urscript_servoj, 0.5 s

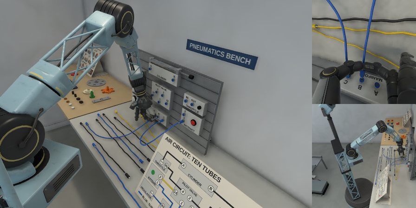R joints 13 56 12 91 -47 42 -27, 781 -143 71, -1 -32 -95, 52 81 -28, 0, tips 0 -14 159, 30 108 170, 0 7 161, -30 94 176. Torso joints 602. Base. Camera -202 -471 769, 84 25 -49, 31 -95 5
servoj([0.2234, 0.9749, 0.2165, 1.5936, -0.8125, 0.7350, -0.4714])
rq_move(255)
set_thumb([0.000, -0.014, 0.159])
set_index([0.030, 0.108, 0.170])
set_middle([0.000, 0.007, 0.161])
set_ring([-0.030, 0.094, 0.176])
set_torso([0.602])
set_base([0.000, 0.000, 0.0000])

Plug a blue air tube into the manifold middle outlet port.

servoj([0.2294, 0.9914, 0.2183, 1.5627, -0.8080, 0.7440, -0.4893])
set_thumb([0.000, 0.004, 0.146])
set_index([0.030, 0.109, 0.170])
set_middle([0.000, -0.019, 0.141])
set_ring([-0.030, 0.095, 0.176])
